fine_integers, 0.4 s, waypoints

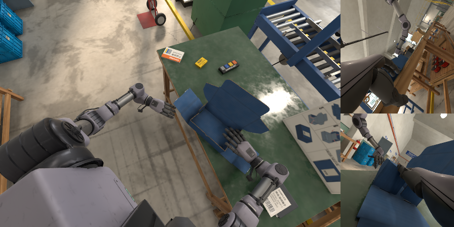R 519 -110 829, 3 58 -81, 13 81 58, 28, tips 54 104 74, 30 140 101, 5 153 102, -20 145 97, -44 123 84. L 401 267 809, 45 -61 -66, 0 74 -68, 61, tips 15 -8 124, 24 -84 126, 5 -84 125, -14 -85 121, -36 -85 109. Base. Camera 199 41 1597, 25 27 -93, 73 -68 0
51878,-10966,82946,-2123,-29716,-9527,2756,5364,10416,7433,2989,14018,10094,500,15327,10188,-2013,14491,9723,-4445,12280,8427,40085,26659,80950,-2263,25132,-9824,6094,1546,-830,12440,2386,-8402,12567,500,-8446,12519,-1416,-8471,12144,-3602,-8496,10945,0,0,0

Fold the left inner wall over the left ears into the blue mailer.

50982,-11057,81301,-2211,-29721,-9096,3229,6603,9900,7546,3043,14336,9693,500,15338,10175,-2016,14423,9785,-4342,11666,9145,42788,26795,80700,-2277,25241,-9745,6048,1537,-1000,12474,2395,-8405,12566,500,-8546,12519,-1446,-8500,12144,-3653,-8538,10926,4,5,3
